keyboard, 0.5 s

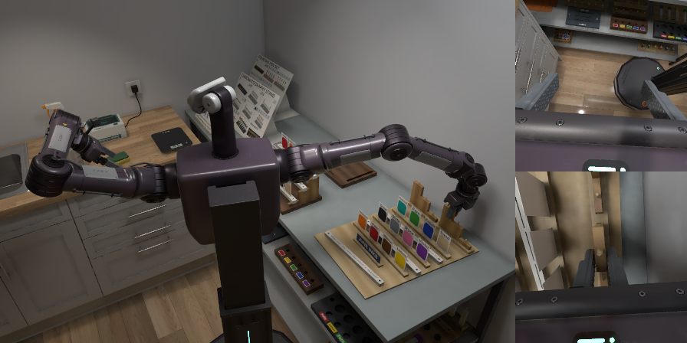R 673 1055 1204, -8 98 19, 92 0 40, 15. L -551 802 1268, 55 77 32, 50 0 -87, 110. Base. Camera 1162, -3 57 82, 100 5 0

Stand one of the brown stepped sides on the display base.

R> r24 w1 x15 L> d1
